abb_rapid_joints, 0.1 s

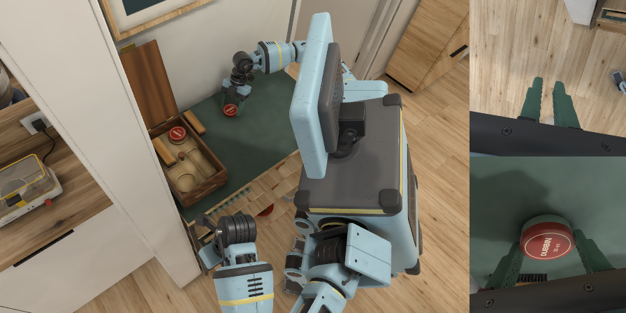R joints 104 68 -78 99 -78 70 -48, 523 -333 866, 12 42 -90, -96 26 -1, 66. L joints 147 73 -89 136 96 -105 22, 386 338 1040, 28 18 -94, -59 -75 -32, 16. Torso joints 367. Base. Camera 270 528 1918, 14 -51 -85, -96 -27 0
T_ROB_R: MoveAbsJ [104.2,68.1,-77.5,99.2,-77.5,70.4,-47.7], vmax, fine, tool0;
T_ROB_R: g_MoveTo 66.2;
T_ROB_L: MoveAbsJ [147.2,72.7,-88.7,136.1,96.0,-105.2,22.4], vmax, fine, tool0;
T_ROB_L: g_MoveTo 15.6;
Set_torso [366.5];
Set_base [0.0,0.0,0.0];

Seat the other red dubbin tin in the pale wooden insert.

T_ROB_R: MoveAbsJ [106.2,68.4,-78.5,99.7,-76.8,71.1,-47.1], vmax, fine, tool0;
T_ROB_R: g_MoveTo 56.2;
T_ROB_L: MoveAbsJ [147.1,72.8,-88.8,136.2,95.9,-105.1,22.4], vmax, fine, tool0;
Set_torso [367.4];
Set_base [-0.2,0.0,0.0];
